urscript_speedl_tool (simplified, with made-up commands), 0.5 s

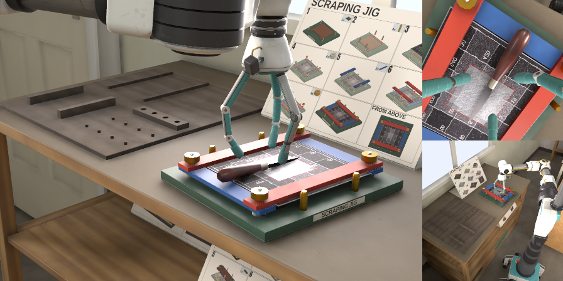R 93 433 1082, 0 100 -1, -61 1 79, 73, tips 0 -43 200, 37 21 200, -38 22 200. Base. Camera 508, 0 36 93, 100 0 0

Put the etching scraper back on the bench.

speedl(in_tool([0.066, -0.005, -0.003, -0.01, -0.02, -0.02]), a=5)
rq_move(148)
set_thumb([0.000, 0.000, 0.000])
set_index([0.000, 0.000, 0.000])
set_middle([0.000, 0.000, 0.000])
set_base([0.000, 0.000, 0.000])
